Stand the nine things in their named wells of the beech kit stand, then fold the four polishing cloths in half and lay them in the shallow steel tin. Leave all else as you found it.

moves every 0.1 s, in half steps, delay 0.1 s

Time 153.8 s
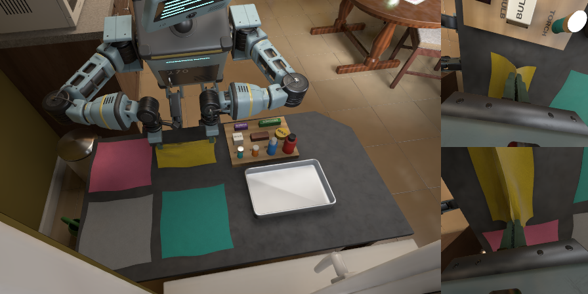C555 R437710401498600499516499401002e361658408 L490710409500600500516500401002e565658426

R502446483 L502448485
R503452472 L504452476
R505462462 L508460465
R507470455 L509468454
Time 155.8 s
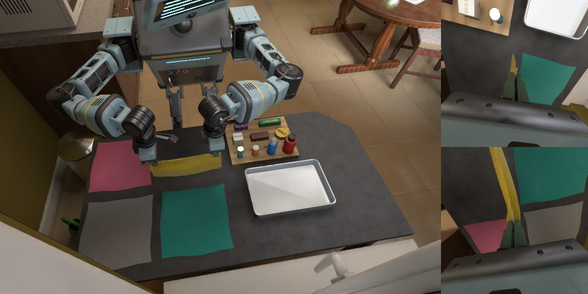C555 R443686366498600499516500401002e375645401 L496686375500600501516501401002e556644422

hold
hold
hold
hold
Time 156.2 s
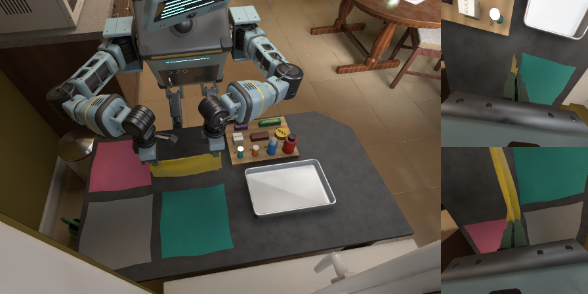C555 R443686367498600499516500401002e375645401 L496686375500600501516501401002e556644422

hold
hold
hold
hold
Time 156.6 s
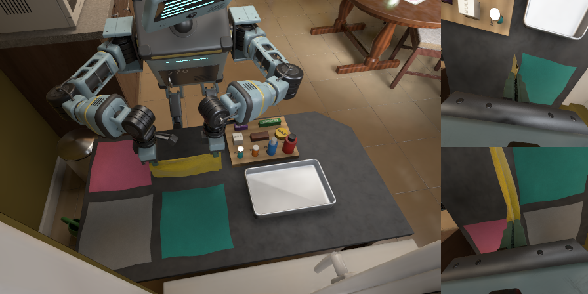C555 R443687367498600499516500401002e375645401 L496686375500600501516501401002e556644422

B500502500
B501505500
B501509500
B502512500
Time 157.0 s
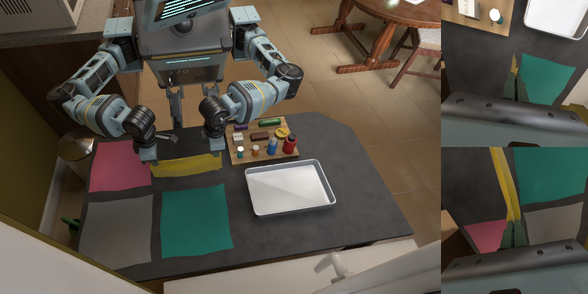C555 R443686367498600499516500401002e376645401 L497686376501600501516501401002e557644422

B502515501
B503518501
B503521500
B503525500
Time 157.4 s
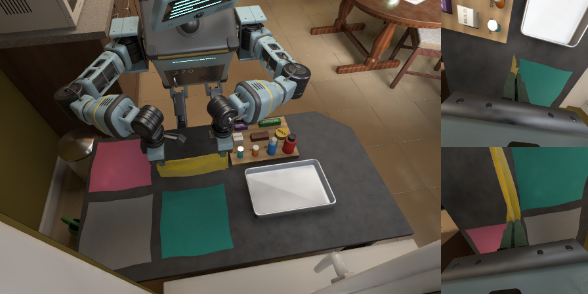C555 R450687367498600499516500401002e382645401 L503686376501600501516501401002e563644422

B503527501
B504529501
B505532501
B505534501
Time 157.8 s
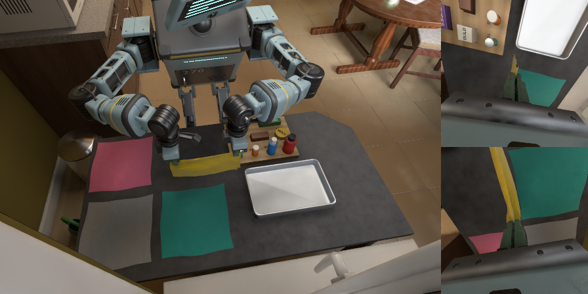C555 R462686367498600499517500401002e394645401 L515686376500600501516501401002e575644422

B505535501
B505536501
R498500500 B505538501
B505539501
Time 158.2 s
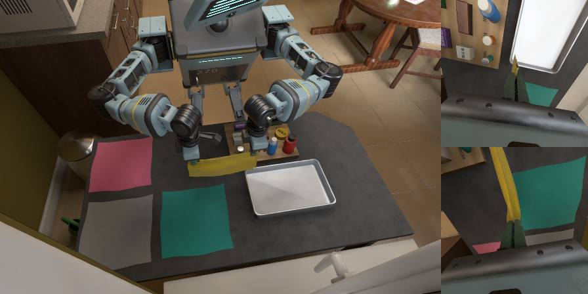C555 R478686367498600499517500401002e410645401 L531686376500600501516501401002e590644423

B505539501
B506539501
B506539501
B505538501
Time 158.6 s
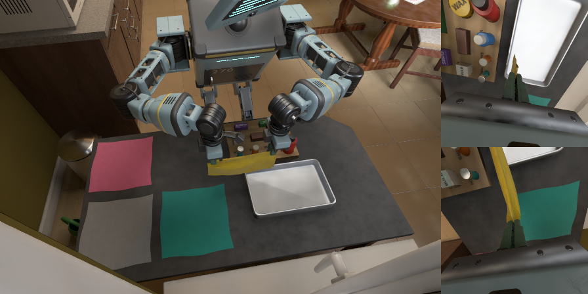C555 R495686368498600499517500402002e427645401 L548686377500600501516501401002e608644424

B505538501
B505537500
B505535500
B505534501
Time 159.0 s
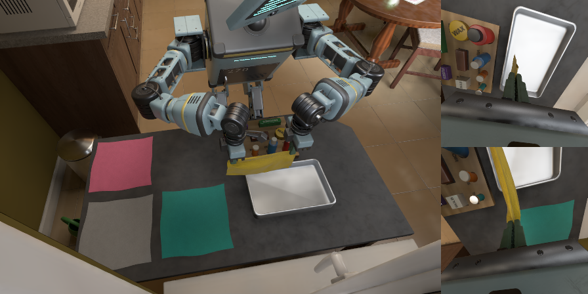C555 R512686368498600499517500402002e444645401 L565686378500600501517501401002e625644424

B504532501
B504529501
L500500500 B504527501
B504525501
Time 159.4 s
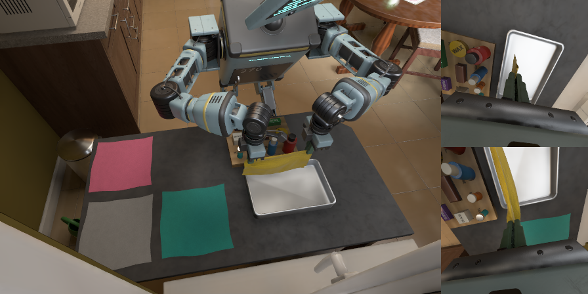C555 R527686368498600499518500402002e458645402 L580686378500600501517501401002e639644425

B503522500
B502518500
B502515500
B502512501
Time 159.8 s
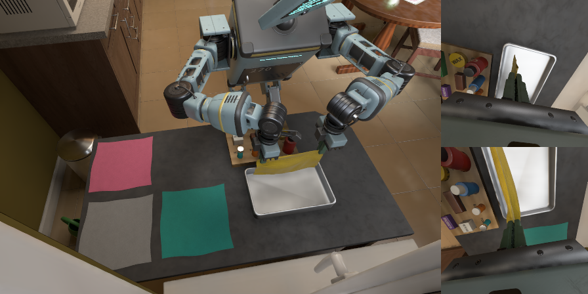C555 R537687369498600499518500402002e468645402 L590686378500600501517501401002e649644425

B501509500
B501505500
hold
hold
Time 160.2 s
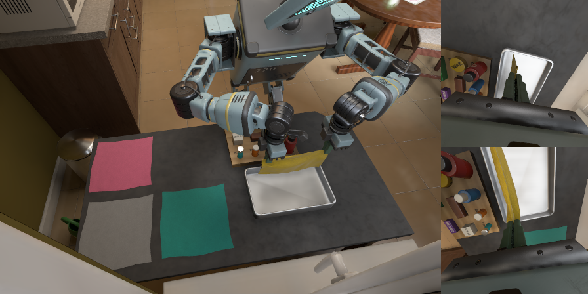C555 R541686369498600499518500402002e473645402 L594686378500600501517501401002e653644425

hold
hold
hold
R500500500 L500500500
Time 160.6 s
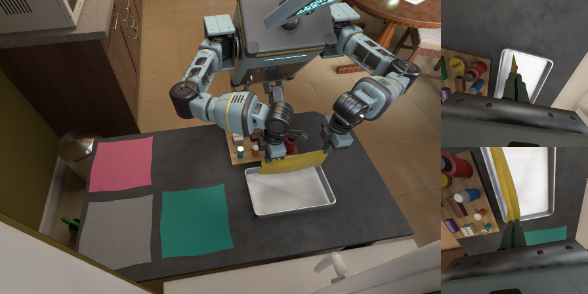C555 R541687369498600499518500402002e472645402 L594686378500600501517501401002e653644425

hold
hold
hold
hold
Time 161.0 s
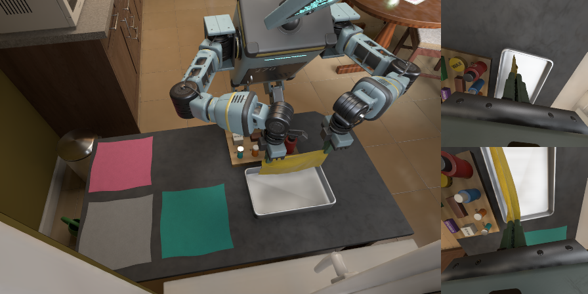C555 R541687369498600499518500402002e473645402 L594686378500600501517501401002e653644425

hold
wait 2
R497506503 L499506502
R495514505 L495514505
R491524506 L493524506
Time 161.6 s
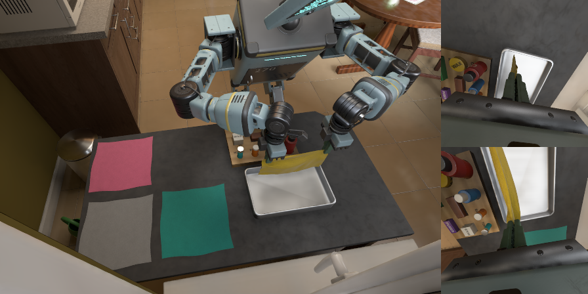C555 R541687369498600499518500402002e472646402 L594686379500600501517501401002e653644425

R490530509500502500500 L492530508500502500500
R488534511 L490534511
R488534511 L488534511
R488534511500502500500 L488534509
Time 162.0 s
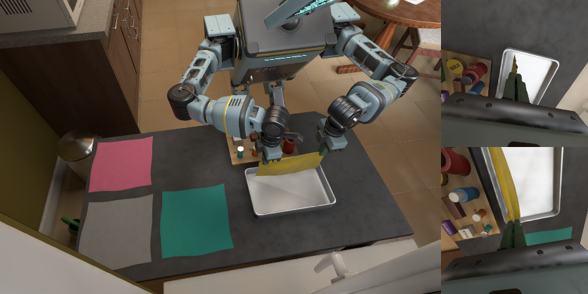C555 R539693371498600499517500401002e469649403 L592693380500600501516501401002e653648425

R488536509 L489536507500502498500
R492534500 L493534498
R495532489 L498530484
R500528477 L502528475
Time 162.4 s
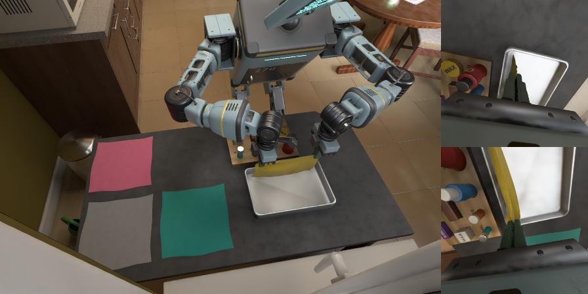C555 R537701372498600499516500401002e467653404 L590700381501600500515500401002e652652425

R503526470 L505526472498500500500
R505524470 L507524471
R505526472 L505526472
R503528472 L505528472
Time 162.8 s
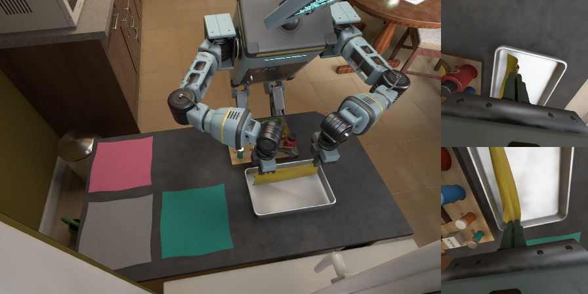C555 R537706367498600500516500401002e469655403 L590706375501600500516500401002e649655424

R504528474 L506528474e484504494
R504528474 L506526474
R504528474 L504526474
R504528474 L504528474
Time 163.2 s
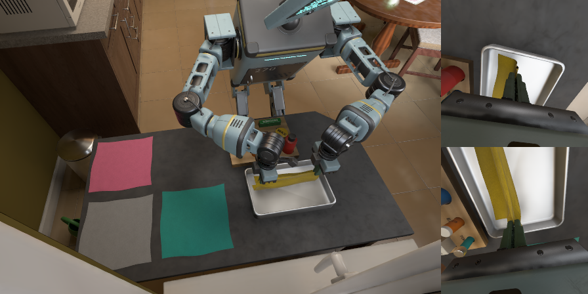C555 R538712361498600500516500401002e473658402 L591712370501600500516500401002e646656423

R504530474 L506528474
R504530474 L506528474
R504528474 L506528474
R504528474 L506528474
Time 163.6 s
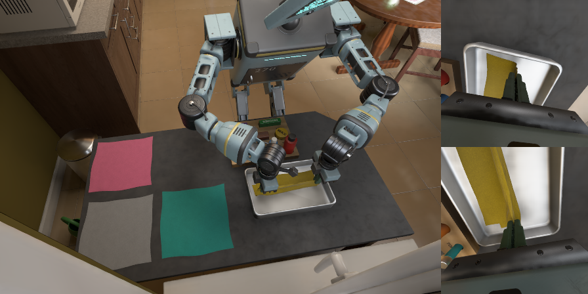C555 R539719355498600500516500401002e477661401 L592718364500600500516500401002e642659422

R504528474 L506528474
R504528474 L504528476
R502526477 L505526478500500498500
R501520481 L504520483
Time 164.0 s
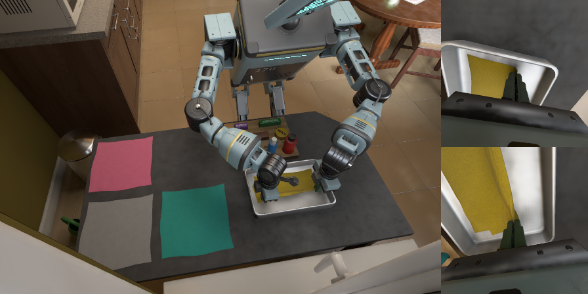C555 R540725350498600500516500401002e482663401 L593724359500600501516501401002e636662422

R501516487 L503514487
R500512494 L502508491
R500504498
hold
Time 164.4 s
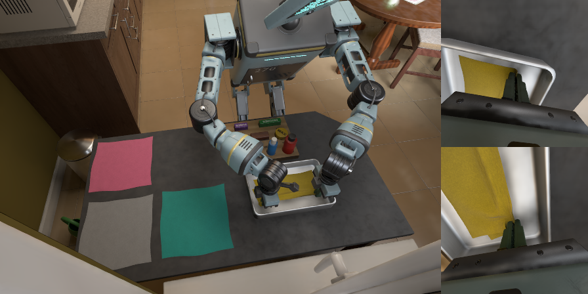C555 R540727347498600499516500401003e485664400 L593727356501600501516500401002e632664421

hold
hold
R498504500500500500521
hold
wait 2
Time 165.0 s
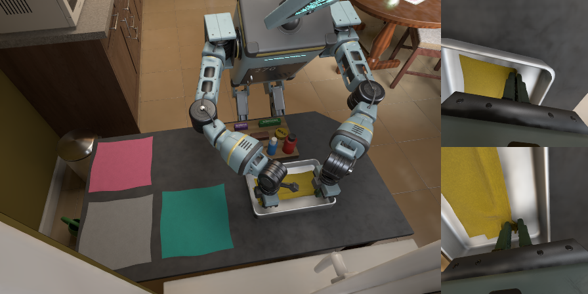C555 R540727347499600499516499401022e485664400 L593727356501600500516500401002e632664421

R500500498
R502494491
R502488485
R503484481
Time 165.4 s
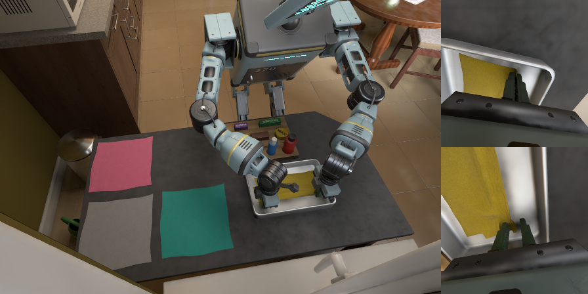C555 R540727346498600499516500401024e486664400 L593727356501600500516500401002e632664421

R504474483
R503462489
R503452497
R500446502
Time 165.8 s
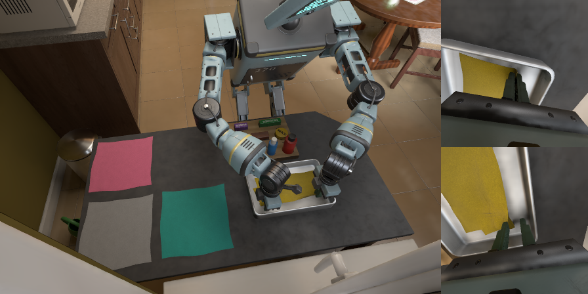C555 R541721343498600499516500401023e489661399 L594727356501600501516500401002e632664421

R499454504
R499478502
hold
hold
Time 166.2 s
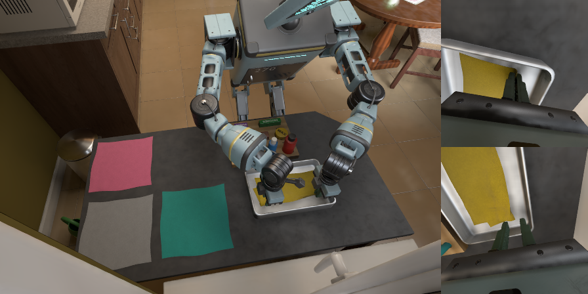C555 R541713343498600499516499401023e487657399 L593727356501600500516500401002e632664421

hold
hold
R499502511500504500504
R495504522500508500509
R490506534500512500500
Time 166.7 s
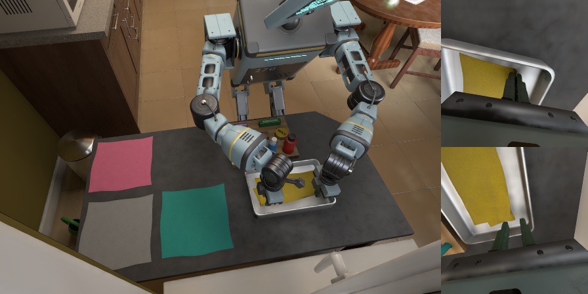C555 R541713344498600499515500401026e487657399 L593727356501600500516500401002e632664421

R488506540500514500504
R485508547500516500500
R486508551500518500504
R486510551500518500500
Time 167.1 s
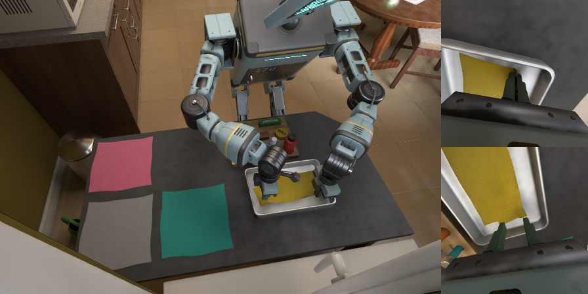C555 R538715352498600499505499400036e478659401 L593727356501600500516500401002e632664421

R486510549500516500500e462502512
R487516547500516500500e466502511
R488524542502514500500
R491534531502510500500
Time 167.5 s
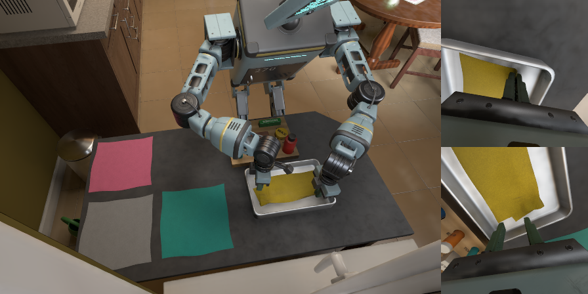C555 R535717363498600498492498400040e469660403 L593727356501600500516500401002e632664421

R492540517
R496538509
R497528505
R499514502
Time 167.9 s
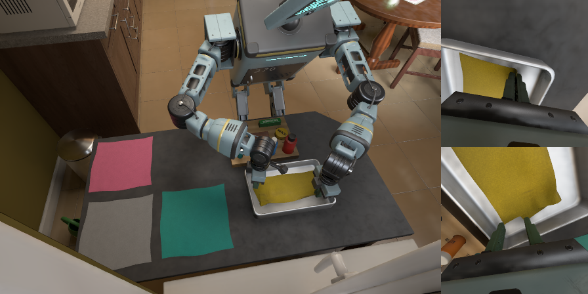C555 R534725368498600499488499401040e467664405 L593727356501600500516500401002e632664421

hold
hold
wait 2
R500504498
R499506494
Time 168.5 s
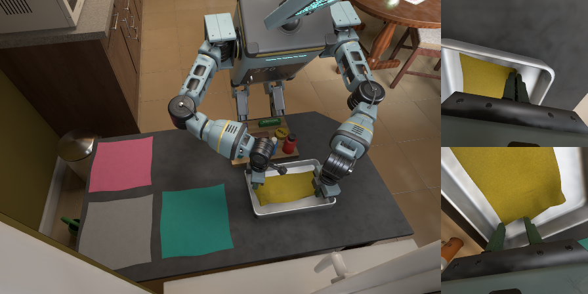C555 R534727368498600499488499401040e466665405 L593727356501600500516500401002e632664421

R497508495
R497508495
R497508497
R500508500
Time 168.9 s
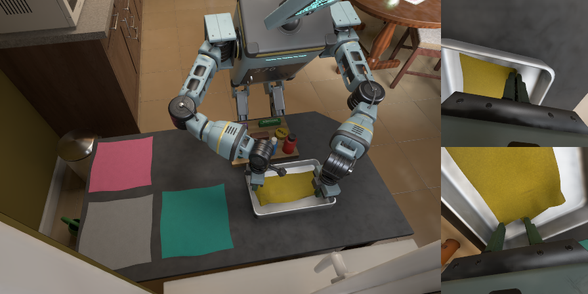C555 R533728367498600499488499401041e467665405 L593727356501600500516500401002e632664421

R500510500
R500514500
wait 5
R500510500
R499506502500500502495
R499504504
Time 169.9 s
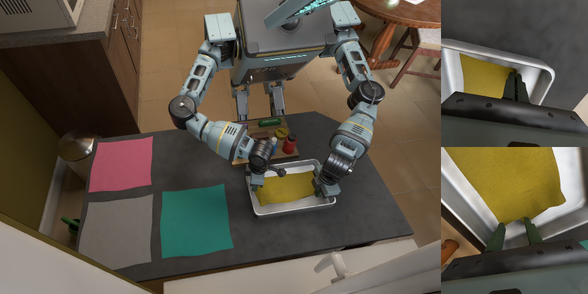C555 R533728367499600499488499401041e467665405 L593727356501600500516500401002e632664421

R500504506500500500495
R500504506
R501504506500500500495
R501504506
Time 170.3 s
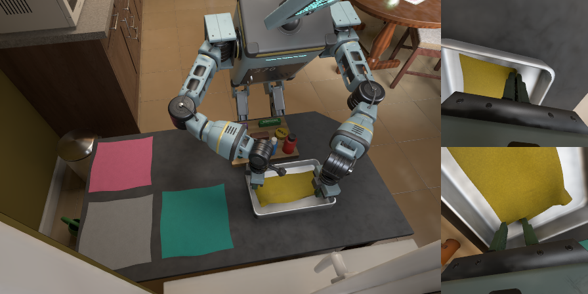C555 R533728368499600499488499401031e466665406 L593727356501600500516500401002e632664421

R500504508500500500495
R500504508
R500504506500500502495
R500504506
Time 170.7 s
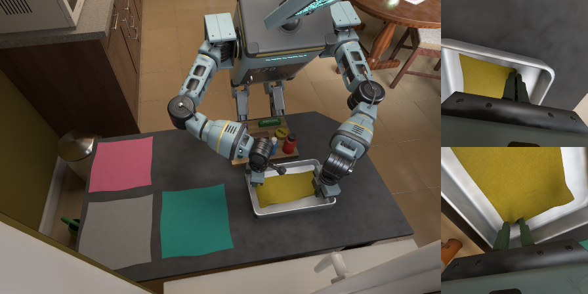C555 R533728369499600499488499401021e466665406 L593727356501600500516500401002e632664421

R500504508500500500497
hold
R500504506502500500496
R500504508
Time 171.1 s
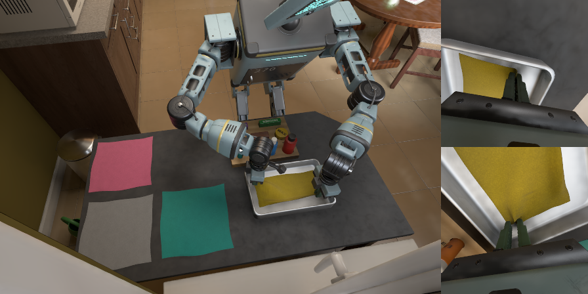C555 R533728370498600498488498401013e465666406 L593727356501600500516500401002e632664421

R501504510500500500497
hold
R501504504500500502505
hold
